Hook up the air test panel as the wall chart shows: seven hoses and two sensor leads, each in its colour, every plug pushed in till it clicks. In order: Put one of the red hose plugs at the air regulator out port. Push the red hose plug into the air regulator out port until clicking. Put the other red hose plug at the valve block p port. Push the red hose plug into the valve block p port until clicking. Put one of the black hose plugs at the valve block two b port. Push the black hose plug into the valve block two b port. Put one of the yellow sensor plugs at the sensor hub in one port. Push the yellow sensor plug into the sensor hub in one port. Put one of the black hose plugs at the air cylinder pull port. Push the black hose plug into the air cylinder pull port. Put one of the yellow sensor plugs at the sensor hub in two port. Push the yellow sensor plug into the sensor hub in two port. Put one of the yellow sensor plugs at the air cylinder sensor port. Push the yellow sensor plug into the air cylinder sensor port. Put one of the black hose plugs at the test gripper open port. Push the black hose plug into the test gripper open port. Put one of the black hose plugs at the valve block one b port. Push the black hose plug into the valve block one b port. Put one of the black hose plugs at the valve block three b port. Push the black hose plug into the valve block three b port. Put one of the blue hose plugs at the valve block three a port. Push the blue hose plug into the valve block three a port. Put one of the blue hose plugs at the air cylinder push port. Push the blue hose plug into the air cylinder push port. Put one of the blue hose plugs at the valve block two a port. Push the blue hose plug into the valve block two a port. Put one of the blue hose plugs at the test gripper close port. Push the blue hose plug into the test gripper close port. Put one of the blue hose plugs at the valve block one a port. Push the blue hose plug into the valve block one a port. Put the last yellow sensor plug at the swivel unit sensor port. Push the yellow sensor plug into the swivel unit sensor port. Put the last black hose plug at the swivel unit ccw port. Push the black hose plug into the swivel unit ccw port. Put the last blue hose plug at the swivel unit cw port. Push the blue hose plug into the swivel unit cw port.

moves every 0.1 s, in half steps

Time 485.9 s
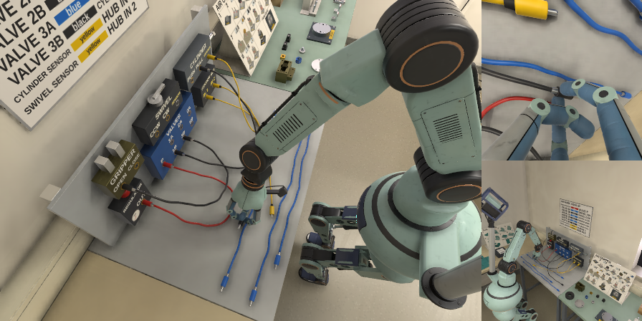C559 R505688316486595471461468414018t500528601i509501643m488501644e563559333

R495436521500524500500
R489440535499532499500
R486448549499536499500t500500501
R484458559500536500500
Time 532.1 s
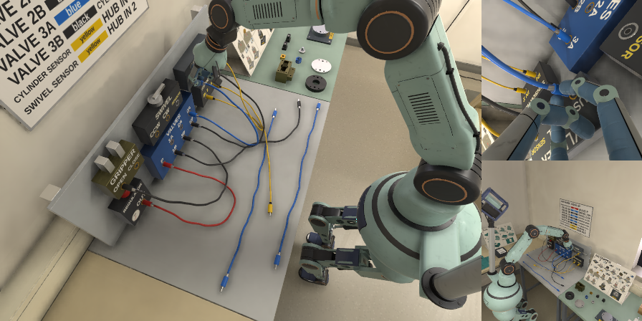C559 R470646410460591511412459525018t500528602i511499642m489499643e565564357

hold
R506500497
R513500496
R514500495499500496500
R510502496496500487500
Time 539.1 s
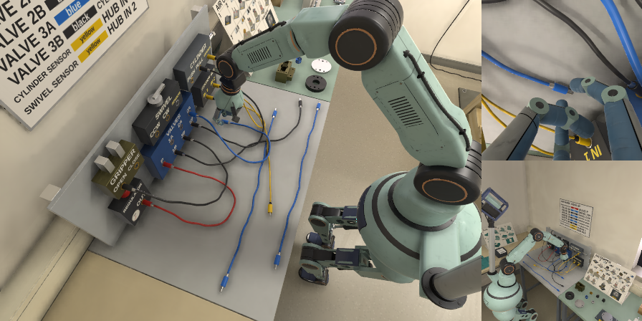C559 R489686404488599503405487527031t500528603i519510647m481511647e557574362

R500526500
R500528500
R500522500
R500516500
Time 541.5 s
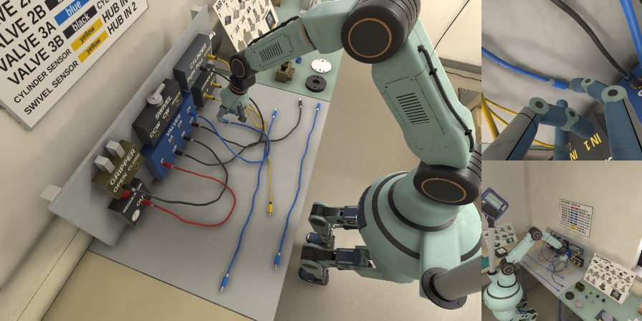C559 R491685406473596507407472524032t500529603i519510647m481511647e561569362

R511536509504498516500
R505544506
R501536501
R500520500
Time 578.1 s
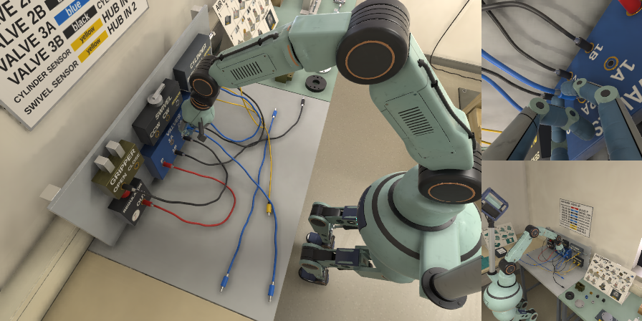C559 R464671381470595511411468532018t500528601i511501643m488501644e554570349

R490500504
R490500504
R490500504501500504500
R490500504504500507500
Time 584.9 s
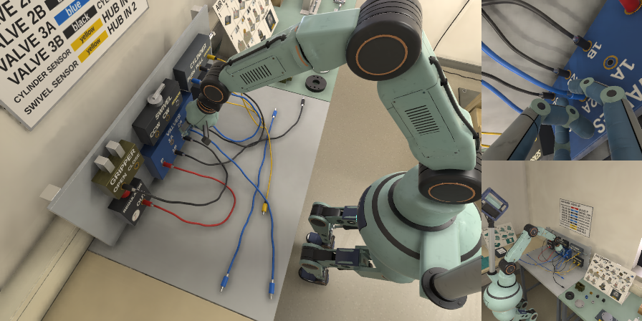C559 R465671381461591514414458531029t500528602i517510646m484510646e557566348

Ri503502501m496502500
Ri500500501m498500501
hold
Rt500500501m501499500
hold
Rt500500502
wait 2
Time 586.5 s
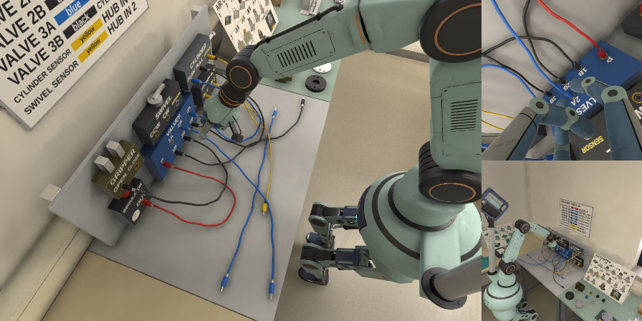C559 R481654365460591502409460505031t500529603i519511647m482511647e576551340

R542500422499460496500
R540508419499460496500
R537514419499462496500
R534518419499462499500
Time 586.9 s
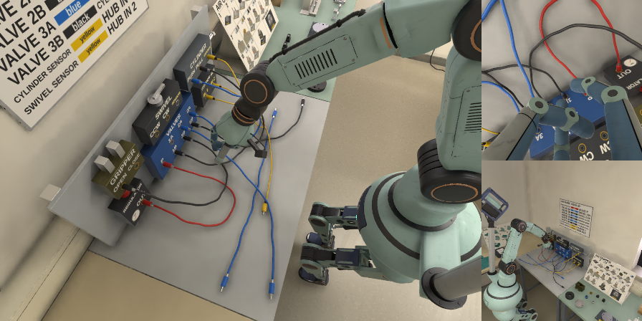C559 R490656347463592491410462478031t500528603i519511647m482511647e582548336

R534518419499460499500
R534518419500462497500
R535520418500462497500
R535518418500460497500
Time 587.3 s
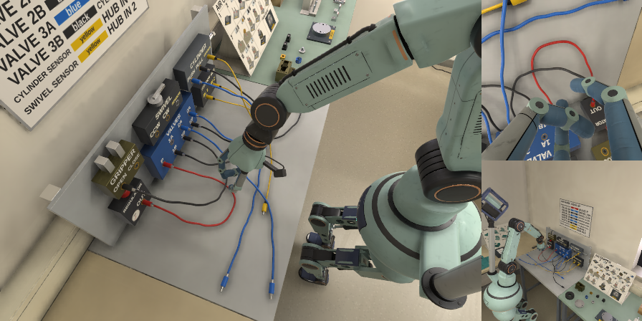C559 R498660329468593482420463453031t500529603i519511647m482511647e585546333

R534518419500460497500
R534520419500462497500
R534522419500462497500
R534522419500462497500
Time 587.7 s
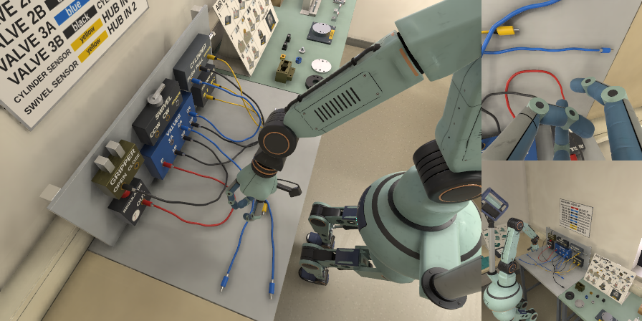C559 R506664312475594475436465432031t500528603i519511647m482511647e585546331

R535524421500462497500
R534526419500460497500
R534530422500462497500
R534534425500462497500
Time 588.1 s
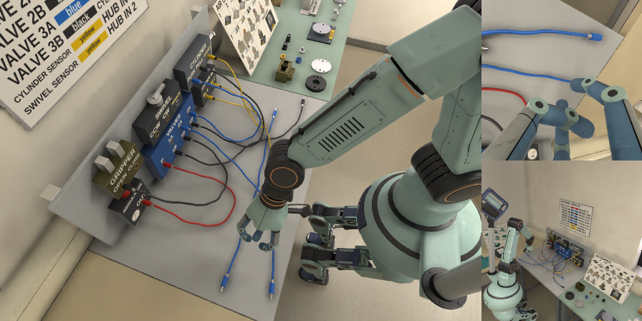C559 R514670294485594470458467416031t500529603i519511647m482511647e581547327

R534536425500462500500
R534538425500462500500
R531538436500466500500
R526536446500472500500
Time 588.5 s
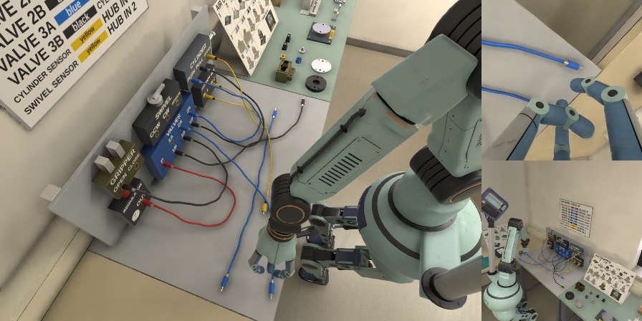C559 R521679280494595468482468407031t500528603i519511647m482511647e575550322

R523530457500482500500
R517522468
R509512483
hold
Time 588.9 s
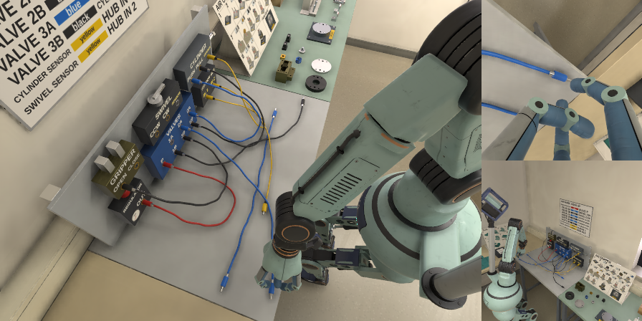C559 R525683274495595468487468406031t500529603i519511647m482511647e572552318

hold
hold
R500516503500502500500
R500532503500504500500
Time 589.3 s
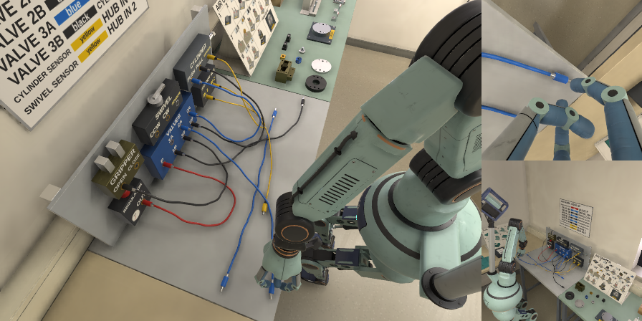C559 R525685274495595468486468406031t500529603i519511647m482511647e571553318

R500540503
R499538501500502500500
R500530500
R500522500
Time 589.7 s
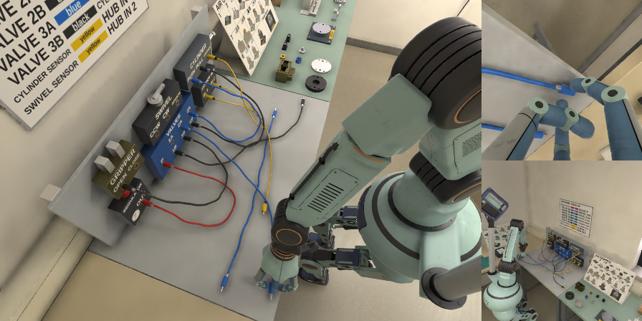C559 R524692274495595468484468407031t500528603i519511647m482511647e565557316

R501514501
R501510501
hold
hold
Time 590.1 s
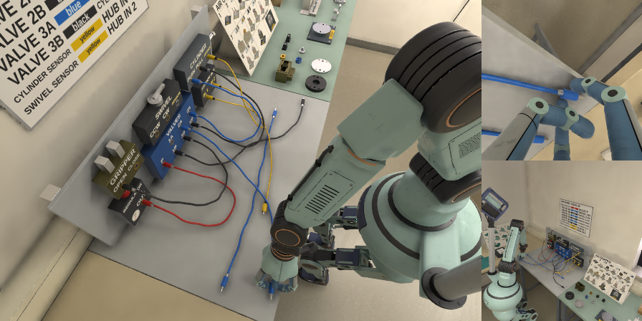C559 R525694275495595468484468407031t500529603i519511647m482511647e564558315

hold
R499500499
R499502499
R500502500
hold
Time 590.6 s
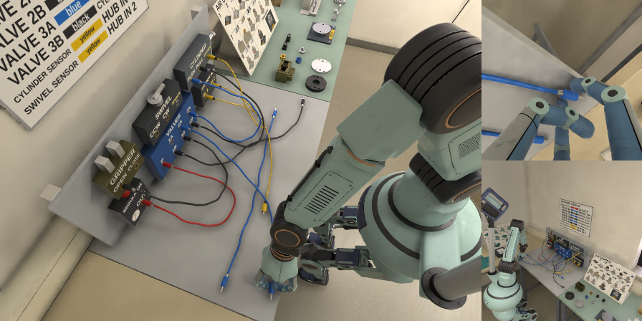C559 R525694274495595468484468407031t500528603i519511647m482511647e563558315

hold
hold
Ri487492497m513492497
Ri482490490m518489490
Ri482490490m517490490
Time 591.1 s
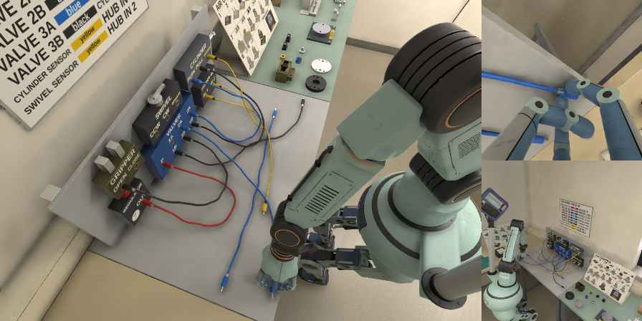C559 R525694275495595468484468407020t500528603i512505645m488505645e563558315

Ri482492489m518491489
Ri480496488m520496488
Ri480498488m521498488
hold
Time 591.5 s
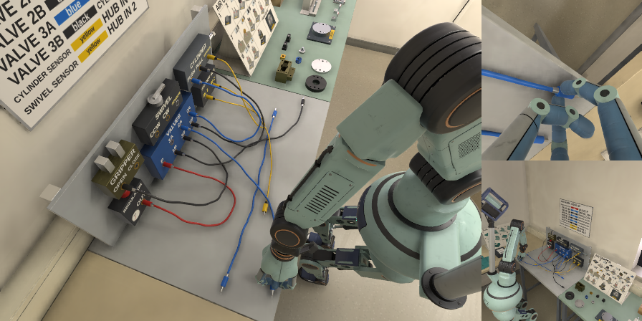C559 R525694275495595468484468407018t500528603i511501643m489501643e563558315

Rt500500499i480499489
Rt500500498m520499488
hold
hold
hold
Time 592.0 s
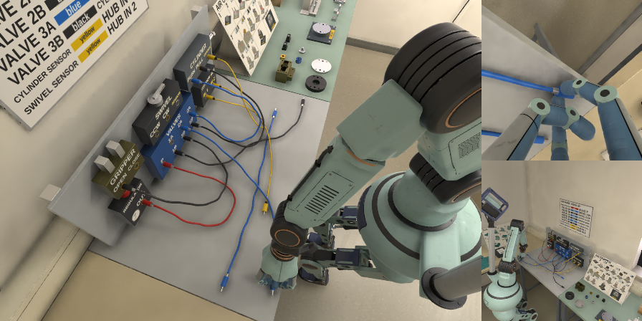C559 R525694275495595468484468407018t500528601i511501643m489501643e563558315

R499476501
R496452504500502500500
R490442512500514500500
R481440521500526500500
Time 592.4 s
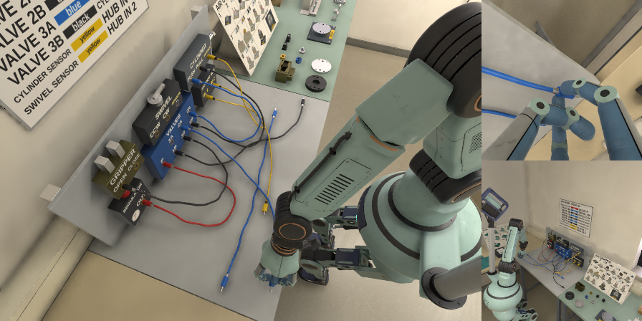C559 R523684276492595468478467408018t500528601i511501643m489501643e569554318

R472444529500534500500
R466448534500538500500
R462452538500538500500
R462456541501538499500
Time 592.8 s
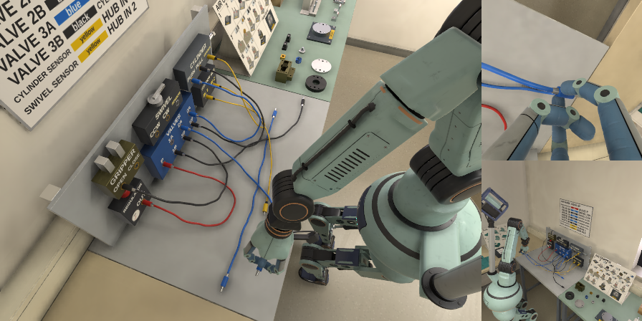C559 R516674283485594471456467416018t500528601i511501643m489501643e578549322

R460460542501538499500
R456462544500538500500
R455462545500540500500
R456464544500538500500
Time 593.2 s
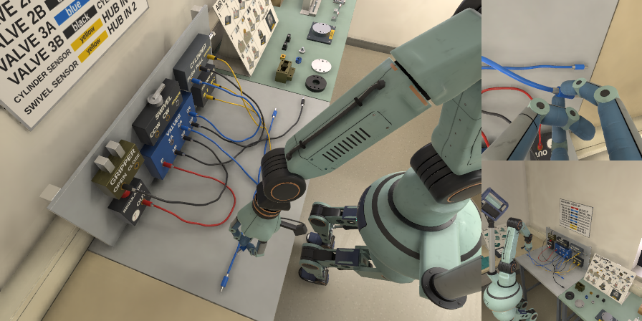C559 R505665294477595477431468435018t500528601i511501643m489501643e581547325

R455464545501538501500
R455466545501540501500
R453468544500540500500
R452468542500538500500
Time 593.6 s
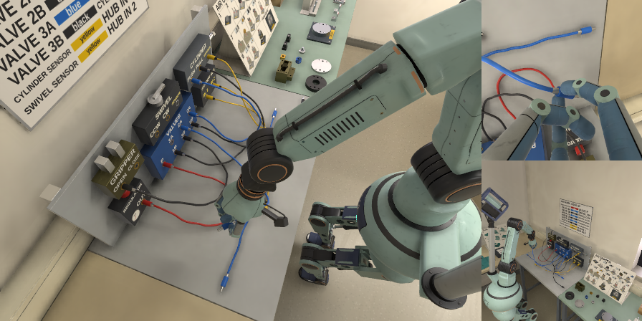C559 R495657303472595484416468457018t500528601i511501643m489501643e582547327

R449470542501538501500
R448472543501540501500
R446476542500538500500
R445478540501538499500
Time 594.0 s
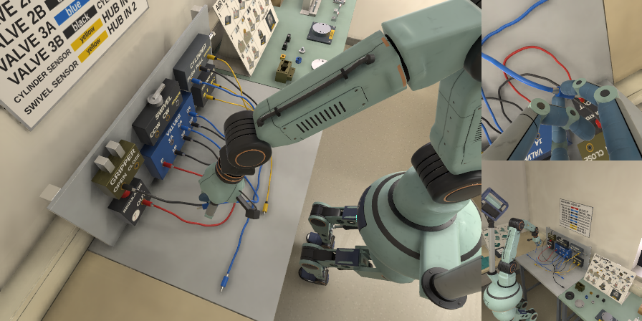C559 R485652311469595492408468480018t500528601i511501643m489501643e578549327

R442480540503540500500
R441482539501540501500
R438486536501538501500
R437488535501538501500
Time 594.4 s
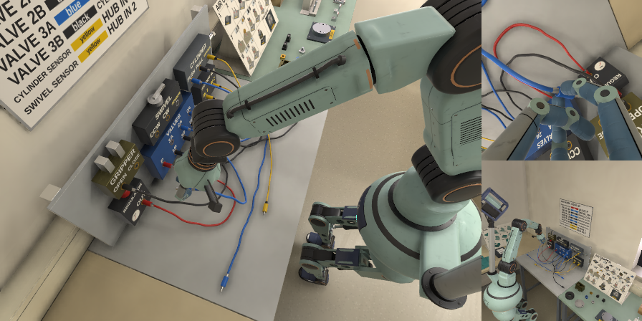C559 R470648321469595503406468510018t500528601i511501643m489501643e570553327

R437492535501538501500
R435494533501536501500
R432498533501526501500
R432500533500512500500
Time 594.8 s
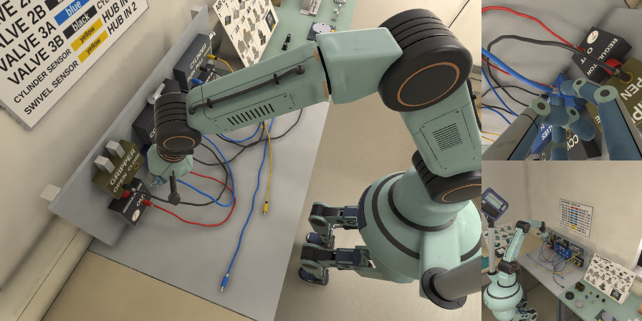C559 R455647328470595511410468531018t500528601i511501643m489501643e559561327

R442500526499504501500
R460500518
R480500508
R494500503501500501500
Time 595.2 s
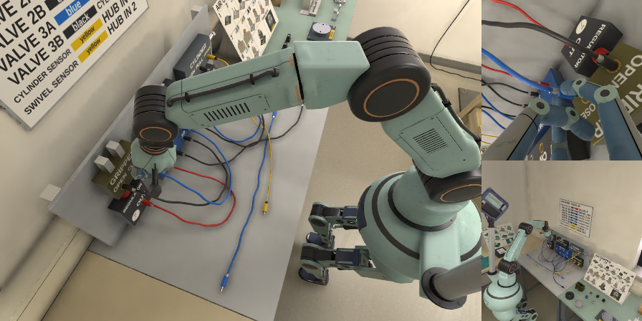C559 R448647331470595510411468532018t500528601i511501643m489501643e552568328

hold
hold
hold
R496500501
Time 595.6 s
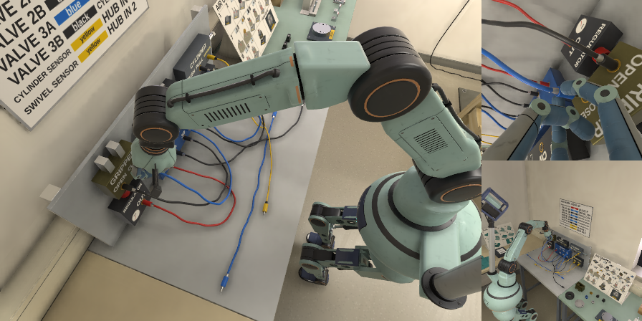C559 R448647332470595511411468532018t500528601i511501643m489501643e552568328

R491500503
R489500502
R489500502
R490500504
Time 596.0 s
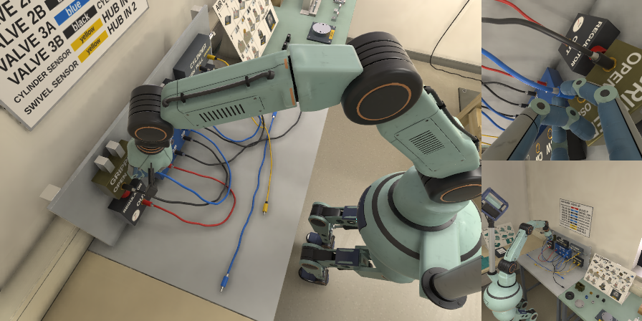C559 R446647332470595511411468532018t500528601i511501643m489501643e550570328

R490500504
R490500504
R490500504501500501500
R490500504501500504500
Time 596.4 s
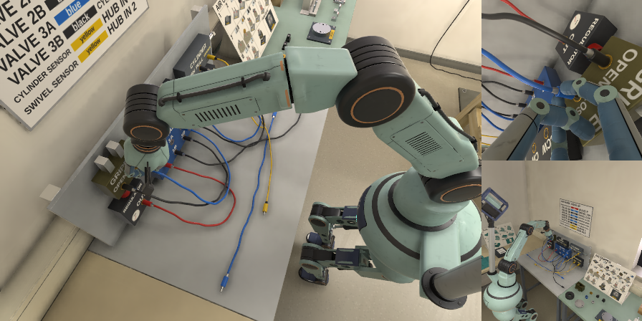C559 R444647333470595511411468532018t500528601i511500643m489501642e548572328

R490500504503500509500
R491500505504500510500
R496500501504500510500
R501502499503500509500
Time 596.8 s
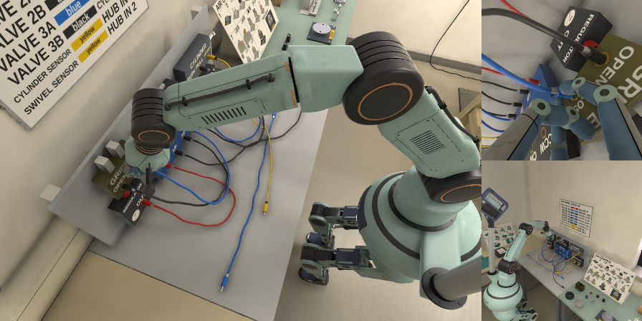C559 R443647333463592513413461531018t500528601i511499642m489500642e550570328

R506502497503500506500
R504500499501500504500
hold
hold
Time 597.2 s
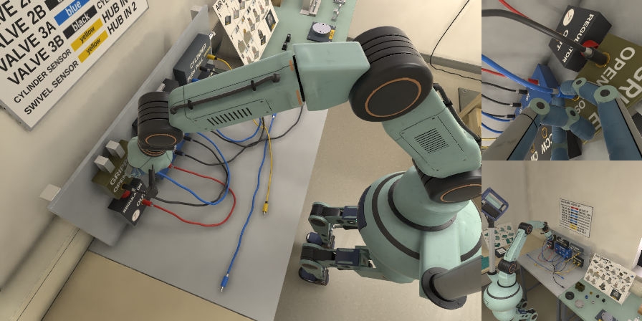C559 R443647333461591514415458531018t500528601i511501643m489501642e552568328

Rt500500502i502503498m498503498
Ri508505499m492505499
Ri508505499m492505499
Rt500500499i509504498m491504498
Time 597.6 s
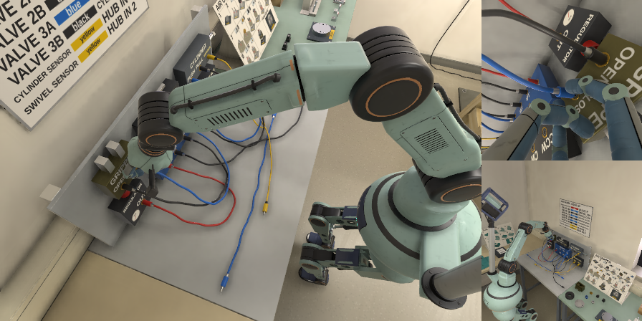C559 R443647333461591514415458531027t500528603i518505641m482505641e552568328

Rt500500498i504504502m496504502
Ri499503504m501503504
Ri495502503m505501503
Rt500500501i496501503m504501503
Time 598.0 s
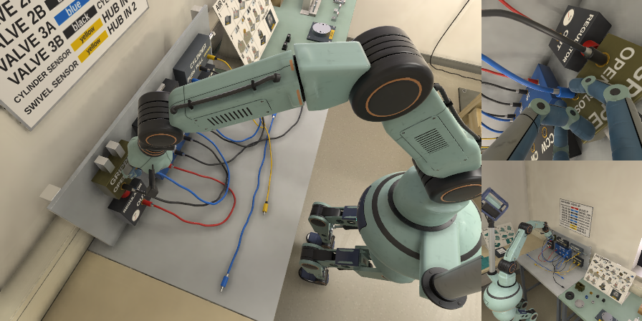C559 R443647333461591514415458531029t500528601i518509644m482509644e552568328

Ri498501502m502501502
Rt500500502m500501502
Rt500500501
hold
R501500499
R512502495
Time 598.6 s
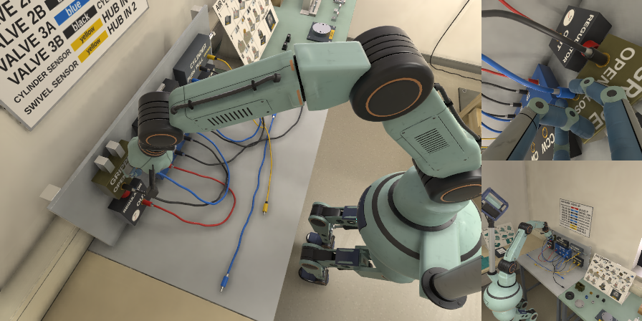C559 R444647333461591514414458531029t500529602i517510646m483510646e552568328

R523502492
R521502494
R514502495
hold
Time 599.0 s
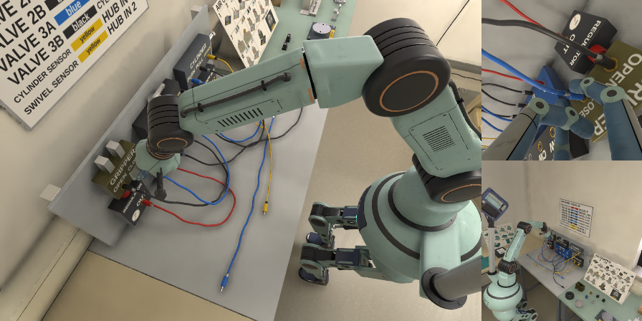C559 R448648331461591514415458531029t500528602i517510646m483510646e555565327

R501500499
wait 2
Ri491495500m509495500
hold
Ri490494499m510494499
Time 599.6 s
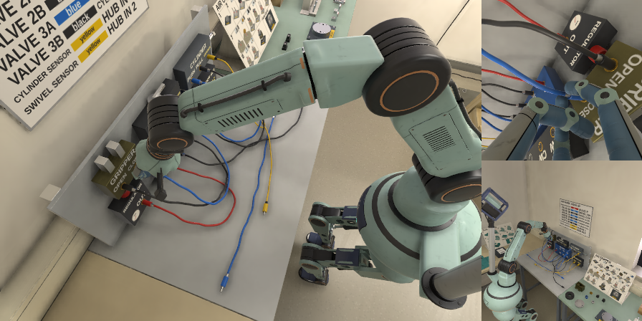C559 R448648331461591514415458531019t500529602i511506647m489506647e555565327

hold
Ri490495497m510495497
Ri486494494m514494494
Ri483493492m516493492
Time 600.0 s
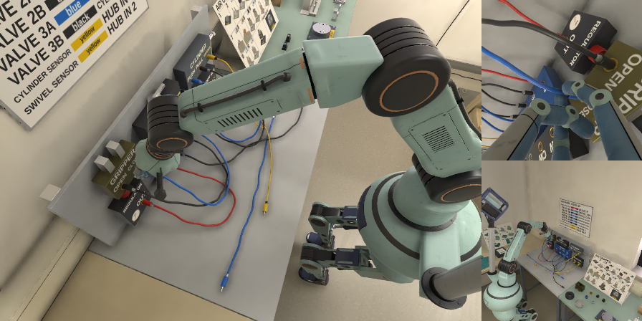C559 R447648331461591514415458531016t500528603i509503648m491503648e555565327

Rt500500499i480493488m519493489
Rt500499498i480495488m520494488
Ri480497489m521496488
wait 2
R499500501
R493500504
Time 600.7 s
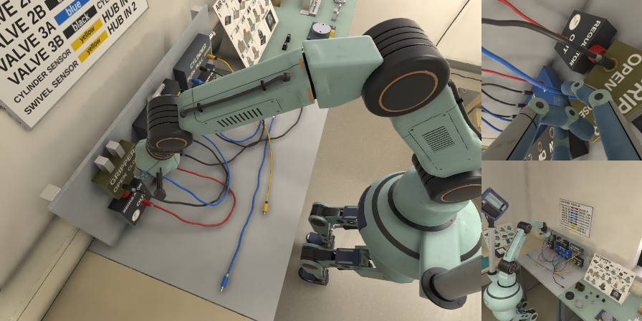C559 R447648332461591514415458531015t500528600i509503648m491503648e555565327

R487500507
R483500508
R478500509
R476500509i494508498m506508498
